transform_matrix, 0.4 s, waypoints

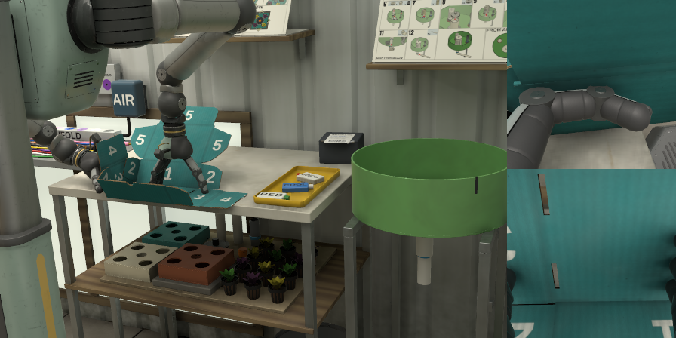R 466 -59 837, 0 0 -100, -10 100 0, 126, tips 0 -76 144, 23 74 147, 0 74 146, -23 74 146. L 459 118 852, -5 -96 -26, -99 8 -12, 126, tips 0 98 131, 23 22 101, 0 -82 143, -23 -76 145. Base. Camera -975 -1035 1371, 85 44 -28, 44 -89 -6
right matrix: -0.995 -0.097 0.000 0.466 -0.097 0.995 0.005 -0.059 -0.001 0.005 -1.000 0.837; gripper: 0.126; thumb: 0.000 -0.076 0.144; index: 0.023 0.074 0.147; middle: 0.000 0.074 0.146; ring: -0.023 0.074 0.146
left matrix: -0.135 -0.990 -0.051 0.459 -0.255 0.085 -0.963 0.118 0.957 -0.117 -0.264 0.852; gripper: 0.126; thumb: 0.000 0.098 0.131; index: 0.023 0.022 0.101; middle: 0.000 -0.082 0.143; ring: -0.023 -0.076 0.145
base: 0.000 0.000 0.000

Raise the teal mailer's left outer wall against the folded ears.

right matrix: -0.995 -0.097 -0.004 0.462 -0.097 0.995 -0.008 -0.061 0.005 -0.007 -1.000 0.828; gripper: 0.117; thumb: 0.000 -0.072 0.147; index: 0.023 0.072 0.147; middle: 0.000 0.071 0.147; ring: -0.023 0.070 0.148
left matrix: -0.115 -0.989 0.092 0.432 -0.186 -0.070 -0.980 0.104 0.976 -0.130 -0.176 0.852; index: 0.023 0.023 0.095; middle: 0.000 -0.075 0.146
base: 0.001 0.000 0.000
